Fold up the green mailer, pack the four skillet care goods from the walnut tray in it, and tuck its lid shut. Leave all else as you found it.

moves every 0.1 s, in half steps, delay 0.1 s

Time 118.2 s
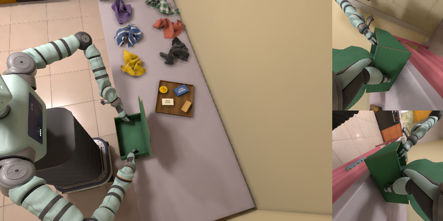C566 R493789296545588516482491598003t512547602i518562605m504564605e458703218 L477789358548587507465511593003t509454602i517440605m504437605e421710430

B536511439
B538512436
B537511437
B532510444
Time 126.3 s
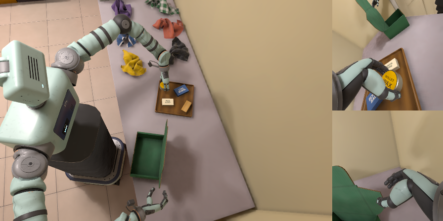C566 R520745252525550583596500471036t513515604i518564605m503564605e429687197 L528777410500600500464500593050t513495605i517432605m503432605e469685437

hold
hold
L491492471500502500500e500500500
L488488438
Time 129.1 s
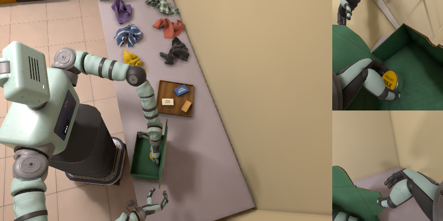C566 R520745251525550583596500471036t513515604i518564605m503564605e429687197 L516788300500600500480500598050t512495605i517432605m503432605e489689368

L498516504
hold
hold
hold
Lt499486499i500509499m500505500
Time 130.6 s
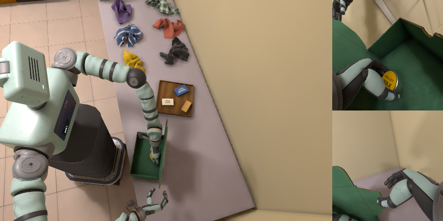C566 R520745252525550583596500471036t513515604i518564605m503564605e429687197 L516791301500600500480500598051t512495604i518432605m503432606e489694368

Lt499501500i500497500m500497500
Lt499502500i500497500m500497500
Lt500507500i500491500m500491500
Lt501504500
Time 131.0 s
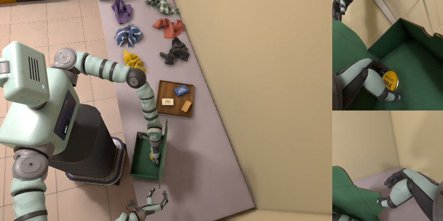C566 R520745252525550583596500471036t513515604i518564605m503564605e429687197 L516791301500600500480500598056t511497604i518429605m503429606e489694368

hold
Lt501499500
L498482502t501499500
L498452502
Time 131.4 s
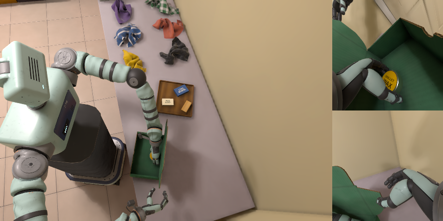C566 R520745252525550583596500471036t513515604i518564605m503564605e429687197 L516791301500600500480500598068t512501604i518421605m503421606e489694368

L498426502
L498414502
L497422508
L497444514500500500500
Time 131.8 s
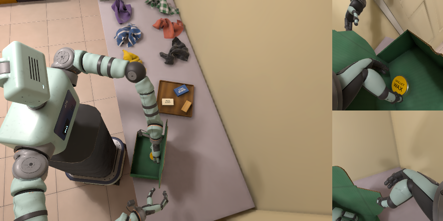C566 R520745252525550583596500471036t513515604i518564605m503564605e429687197 L516777301500600500480500598067t512501604i518421605m503421606e488681369

L499468530500498498500
L503486553500496498500
L504494579502494496500
L505494607503492494500
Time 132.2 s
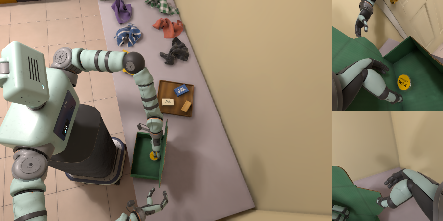C566 R520745251525550583596500471036t513515604i518564605m503564605e429687197 L516770307502600500479500598067t512501604i518421605m503421606e488673375

L505494625503492492500
L506496633503492492500
L512498636505490492500
L520498633505490492500
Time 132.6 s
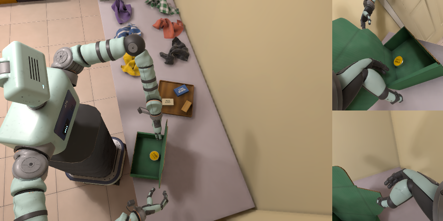C566 R520745252525550583596500471036t513515604i518564605m503564605e429687197 L518769333507600502473500596067t512501604i518421605m503421606e486669396

L535502630505490492500
L549504626505490492500
L560508619503490492500
L568508614503490490500e480542560
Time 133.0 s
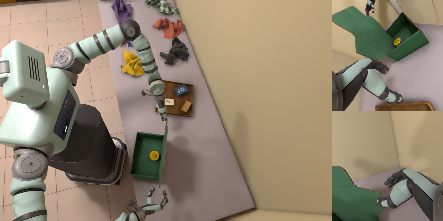C566 R520745252525550583596500471036t513515604i518564605m503564605e429687197 L526770362513599506465499594067t512501604i518421605m503421606e480671416

L571508612505490490500
L573508612505490490500
L571508608503490490500
L569508606503490490500
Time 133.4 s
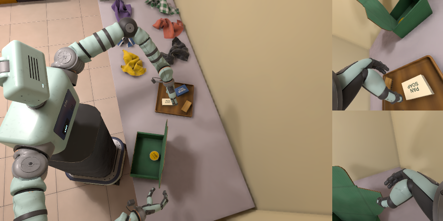C566 R520745252525550583596500471036t513515604i518564605m503564605e429687197 L542772387519598509458499591067t512501604i518421605m503421606e476680427

L561508591503490492500
L545510569503492494500
L530516543503496494500
L516526522
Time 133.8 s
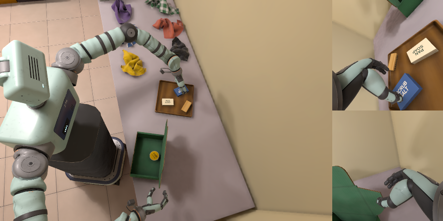C566 R520745252525550583596500471036t513515604i518564605m503564605e429687197 L556775408522597512452500588067t512501604i518421605m503421606e476691429

L505522509500498498500
L500510500
hold
L498496500
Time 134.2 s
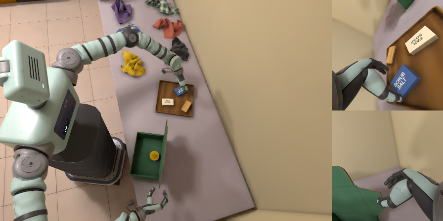C566 R520745252525550583596500471036t513515604i518564605m503564605e429687197 L558779411524596513451500587067t512501604i518421605m503421606e477697428

hold
L498508500
L498532500500500498500
L498544500
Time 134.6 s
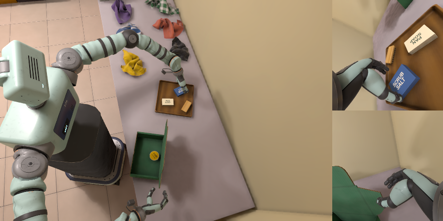C566 R520745252525550583596500471036t513515604i518564605m503564605e429687197 L558781411524596513451500587067t512501604i518421605m503421606e477698428

L498546500
L498532500
L496512500
hold
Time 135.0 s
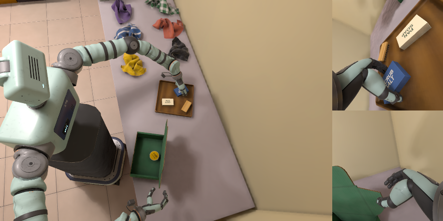C566 R520745252525550583596500471036t513515604i518564605m503564605e429687197 L558790411524596513451500587067t512501604i518421605m503421606e478707425

hold
L498496500
hold
hold
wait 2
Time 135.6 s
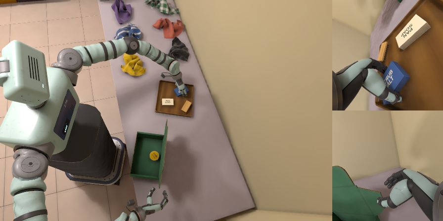C566 R520745252525550583596500471036t513515604i518564605m503564605e429687197 L558790411524596513451500587067t512501604i518421605m503421606e478707425

L498496498
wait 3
Lt500495500i500505500m500504500
hold
Lt500495500m500504500
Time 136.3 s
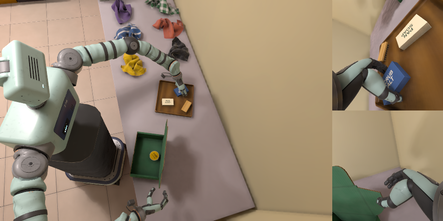C566 R520745252525550583596500471036t513515604i518564605m503564605e429687197 L559790411525596513451500587065t513500604i518422605m503422606e478707425

Lt500495500i500504500m500505500
Lt500495500i500505500m500505500
Lt500499500m500505499
Lt500499500i500501500m500500499
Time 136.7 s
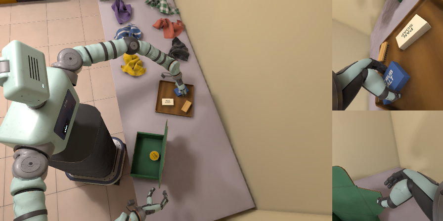C566 R520745252525550583596500471036t513515604i518564605m503564605e429687197 L558790411525596513451500587054t513494604i518428605m503428606e478707425

L496496500t500493500i500503500m500501499
Lt501487500i500506500m500502500
Lt501484499i500508500m500505500
L498484500t501486499
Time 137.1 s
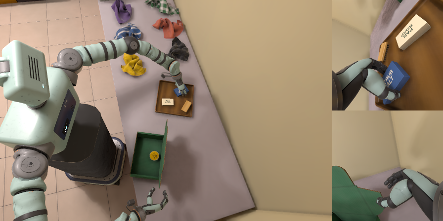C566 R520745252525550583596500471036t513515604i518564605m503564605e429687197 L558790411525596513451500587052t513493605i518428605m503428605e478707425

L498460500i499510499m500506499
L496440500t500487499
L496432500
L496448500t500486499
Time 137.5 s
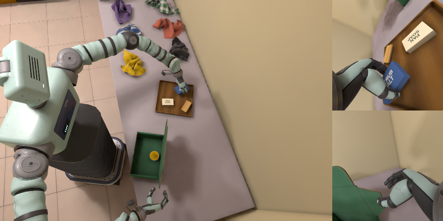C566 R521745252525550583596500471036t513515604i518564605m503564605e429687197 L558782411525596513451500587050t513492605i517429605m503429605e477700427

L496474500
hold
hold
hold
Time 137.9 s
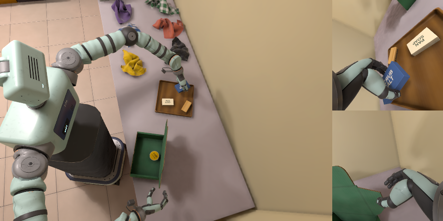C566 R520745252525550583596500471036t513515604i518564605m503564605e429687197 L558777411525596513451500587050t513492605i517429605m503429605e477695429

L478492478500504500500
L457488453502508500500
L441486431502512500500
L428484416500514500500
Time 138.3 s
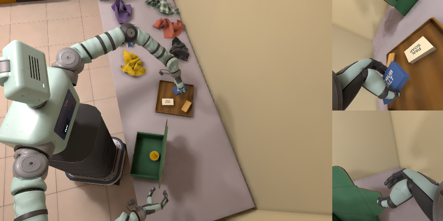C566 R520745252525550583596500471036t513515604i518564605m503564605e429687197 L552776404525596513455500589050t513492605i517429605m503429605e476691430

L421484409500516500500
L419484407500516502500
L421484407498516502500
L421484407498516502500
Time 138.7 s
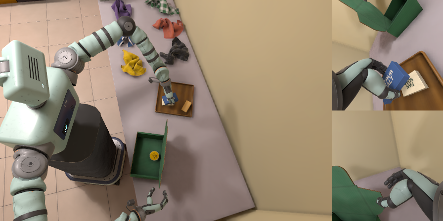C566 R520745252525550583596500471036t513515604i518564605m503564605e429687197 L536773383527596510465500594050t513492605i517429605m503429605e474680430

L419484407500516502500
L421484405500516502500
L426484404500516500500
L430486400500518500500
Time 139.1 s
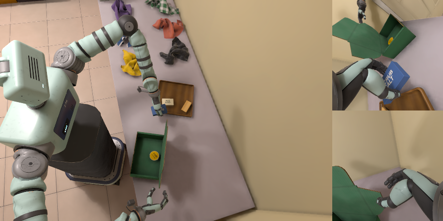C566 R520745252525550583596500471036t513515604i518564605m503564605e429687197 L519771362527596507477500597050t513492605i517429605m503429605e477672422

L443488395500518502500
L455490391500516502500
L470494386500516500500
L482496387498516500500
